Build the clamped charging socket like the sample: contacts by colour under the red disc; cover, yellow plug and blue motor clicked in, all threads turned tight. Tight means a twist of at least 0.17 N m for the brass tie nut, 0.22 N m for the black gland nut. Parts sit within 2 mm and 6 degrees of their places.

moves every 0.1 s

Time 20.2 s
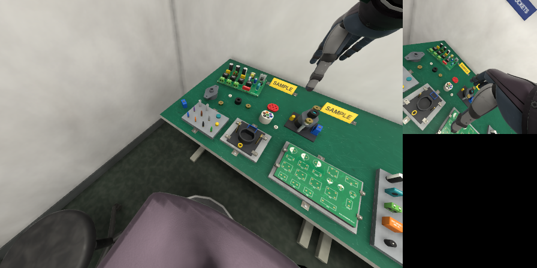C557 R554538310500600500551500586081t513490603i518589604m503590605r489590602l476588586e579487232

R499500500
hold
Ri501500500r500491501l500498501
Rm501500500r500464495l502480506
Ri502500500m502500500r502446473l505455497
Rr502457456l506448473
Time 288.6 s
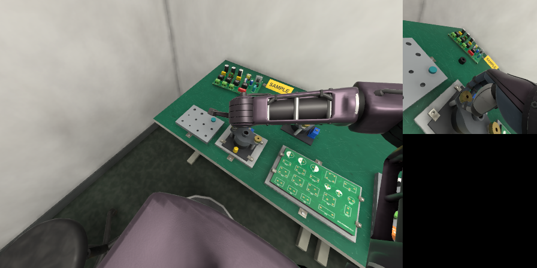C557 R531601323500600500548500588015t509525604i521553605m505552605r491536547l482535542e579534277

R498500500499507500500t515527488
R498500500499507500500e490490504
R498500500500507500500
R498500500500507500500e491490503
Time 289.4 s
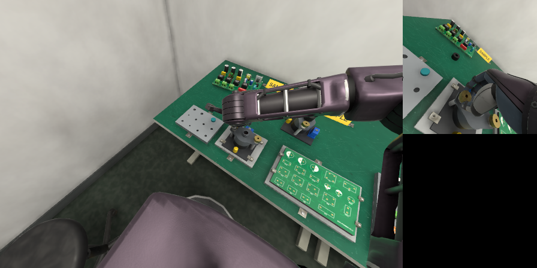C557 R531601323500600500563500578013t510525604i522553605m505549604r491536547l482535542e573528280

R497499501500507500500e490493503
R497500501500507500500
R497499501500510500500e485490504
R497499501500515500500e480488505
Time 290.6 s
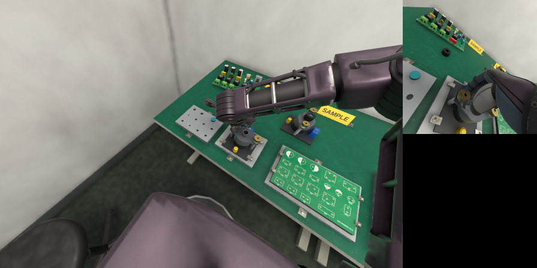C557 R531601322500600500577500564011t513526604i520554605m505546602r491536547l482535542e565522282

hold
R498500502
Rt512525488m500496497
hold
Rt506513496i499491497m500499499
Rt499500500i500500501m500502502
Rt500498500i500502500m500504502
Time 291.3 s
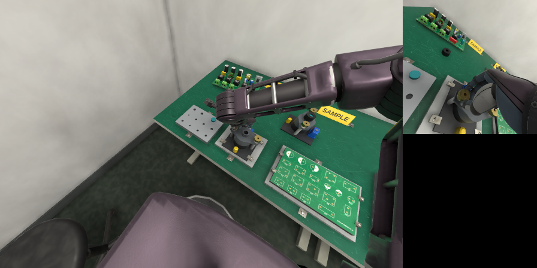C557 R532601322500600500577500564012t513526604i520555605m505545601r491536547l482535542e565522282

Rt501496500i500504500m500506502
Rt502492500i500508499m500514502r500500501l500500501
Rt502492500m500516502r500500503l501498504
Rt501493500i500502500m501511502r500499503l500499503
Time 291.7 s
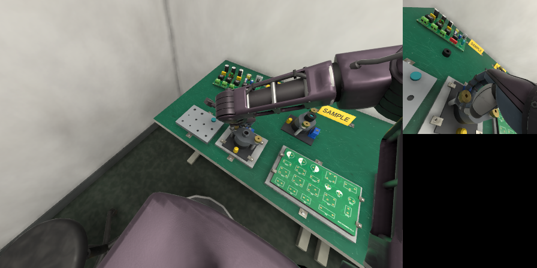C557 R532601322500600500577500564029t513518604i520562605m505557604r491536548l482534544e565522281

Rt499498500m501504501r500498505l501498503
R498500501r500498504l500500504
R496499503r500500503
R495499504501493500500t500501500r500500502
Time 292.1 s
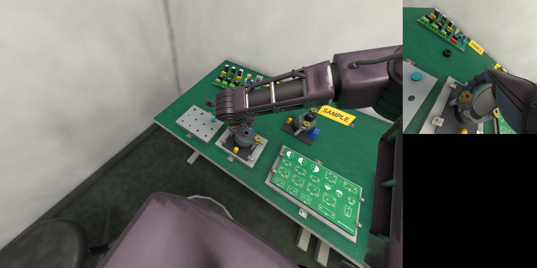C557 R531601323500600500577500564033t513516604i520561605m505561605r491534553l482533548e565522282

R497499502501480500500r500500502e504488493
R499499500500470500500l501500501
R500499499500466500500
R499500499500466500500e532508486
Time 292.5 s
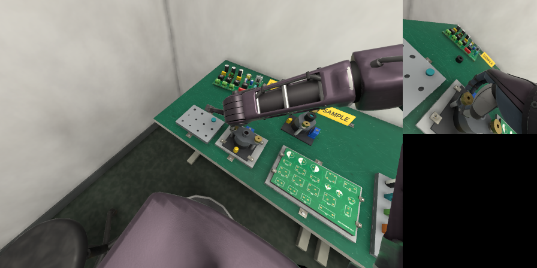C557 R530600324500600500550500587032t513517604i520561605m506561605r491534555l482533550e570519278

R499500499500466500500e539521485
R500500500500466500500e538522483
R500500500500466500500
R499500500500473500500
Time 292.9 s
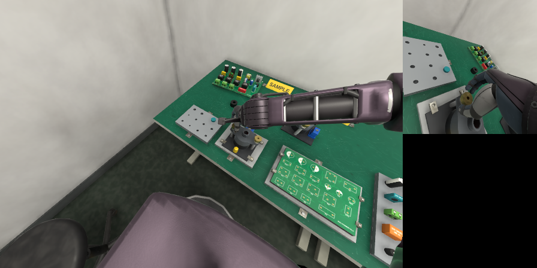C557 R530600324500600500503500600032t513517604i520561605m506561605r491534555l482533550e583526272

R499499500500487500500
hold
hold
hold
R500501499500500500500
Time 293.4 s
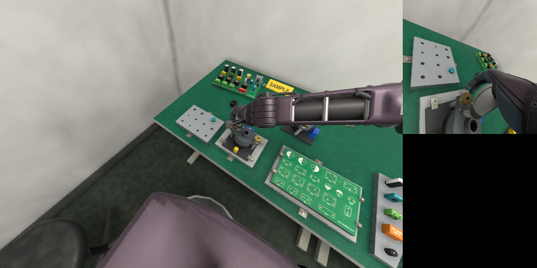C557 R530600324500600500492500600032t513517604i520561605m506561605r491534555l482533550e585525270

R500501498
hold
hold
hold
Rt500504500i500495500m500496500
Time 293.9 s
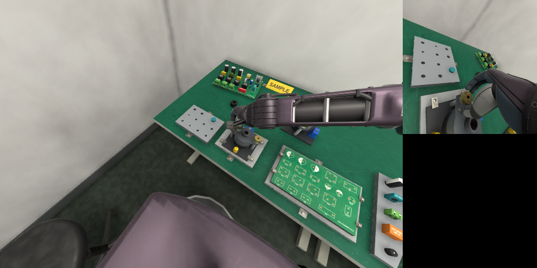C557 R531601323500600500492500600032t513517604i520561605m506561605r491534555l482533550e585526270

hold
Ri500495500m500496500
Rt500503500i500495500m500496500
Rt500503500i500495500m500496500
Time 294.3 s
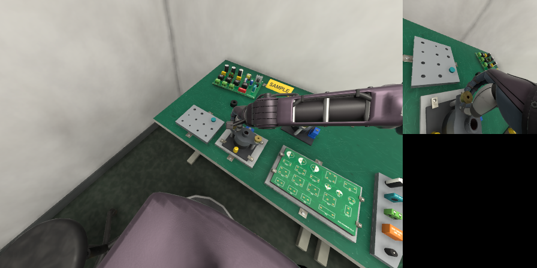C557 R531601323500600500492500600022t513521604i520555605m505556605r491534555l482533550e585526270

Rt500503500i500495500m500496500
Rt500499501i500499500m500496501
Rt500501500i500498499m499500500
Rt501512497i499493498m500496498r500500499l500500499
Rt502522493i498489497m499492496r500500497l500500498
Rt502524491i498487495m500490495
Rt502524491i498486495m499489495l501500498
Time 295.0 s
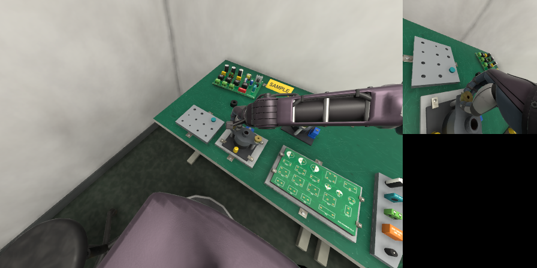C557 R530601323500600500492500600016t514524604i521552605m505553604r492534553l482533547e585526270

Rt501524491i498485495m500488495r500500498l501500498
Rt501525490i497485495r500500498
Rt501526490m500488495r500500498l500500498
Rt501527489i497485494r500500498l500500498
Rr500500498
hold
R500500499500501500500r500501498l500501498
R500500499500507500500
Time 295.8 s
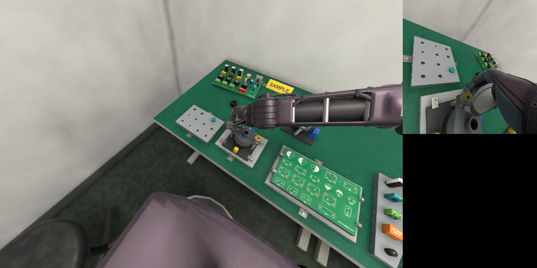C557 R531601323500600500492500600016t514524604i521552606m506553605r492534549l482534544e585526270

R499500499500514500500
R499500500500518500500
R500500500500519500500
R500500500500519500500t504526490m499486494r500501499l500501500e486498510
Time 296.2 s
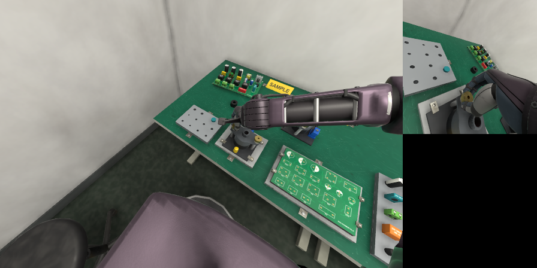C557 R530601323499600500514500599016t510524604i521551605m506554605r492535548l482534543e583527273

R501500499500520499500
R501499499500520499500t507526489i496487495
R501500499500520500500e484495509
R501500499500519500500t511526489m498484492e481487508
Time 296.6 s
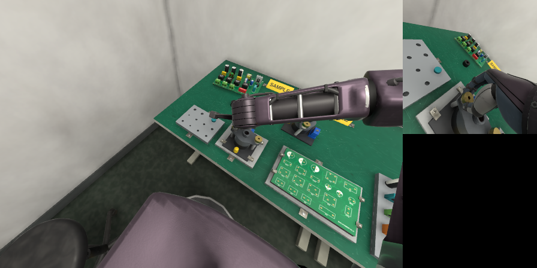C557 R530601323499600500540500591015t507525603i520549605m507555606r492536547l482535543e577526276

R502500498500519499500e478486508
R503500498499515499500e484489505
R503500498499510500500t514526490m498483492
R503499498500508500500e492494502
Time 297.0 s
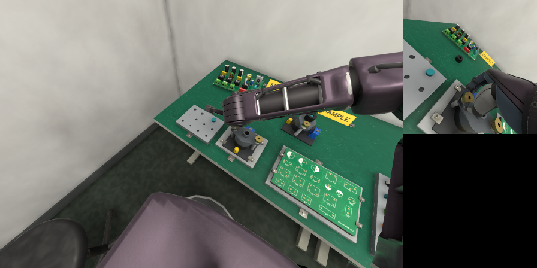C557 R530601323500600500557500582014t506525603i520549605m505555605r492536547l482535543e570522279

R503499498500508500500t515526489
R503500498500508499500e490493502
R500499499500498500500t516526489e503501499
hold
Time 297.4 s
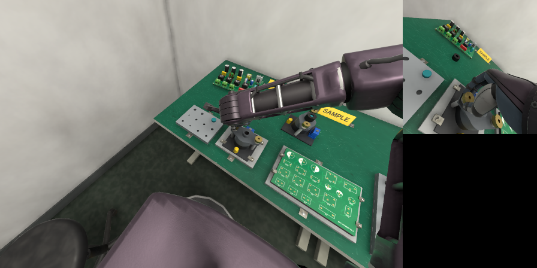C557 R530601323500600501562500579014t507525603i520549605m504555605r492536547l482535543e568521280

hold
Rt515527489
hold
Rt509515495i498493497m500490496
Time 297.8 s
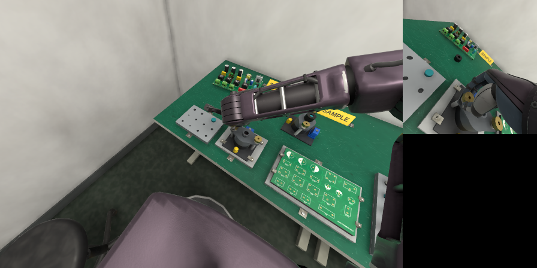C557 R530601323499600501559500581015t509525604i520549605m504555605r492536547l482535543e569522279

Rt500502500i500499500m500499500
Rt492496500i500503500m500502500
Rt492494500i500505500m500504500
R501500498t495490500i501513500m500508500r500500501l500500501
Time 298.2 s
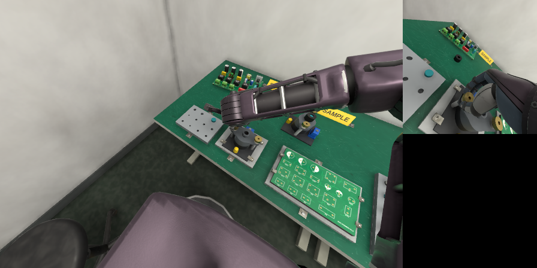C557 R530601323499600501560500580020t511523604i520552605m504557606r492536547l482535543e569522280

Rt499489500i500515500m501510500r500500503l500498502
Rt502493501i499512500m501505500r500499503l501497503
Rt503498500i499504500m501501499r500499505l500499503
Rt502501500i499499500l500500502
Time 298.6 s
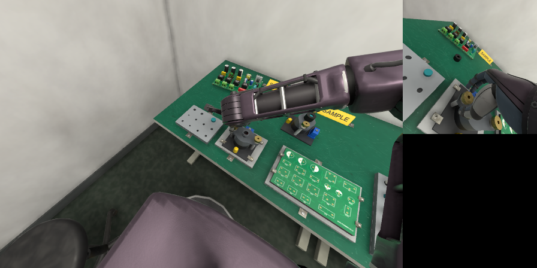C557 R530601323499600500560500580040t511513604i520566605m505565605r492535551l482533546e569522280

Rm500499500l500500502
R499496501500499500500r500500502
R498489502500496500500i500499500
R494483507500493500500r500500502l500500501
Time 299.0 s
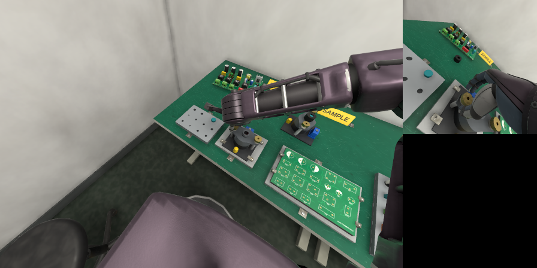C557 R530599324499600500558500581037t512515604i520564605m505564605r492534554l482533548e569521279

R487482514500489500500l500500501
R480486523500486500500l500500501
R475492529500483499500l501500502
R473499532500483499500r500499500e488516512
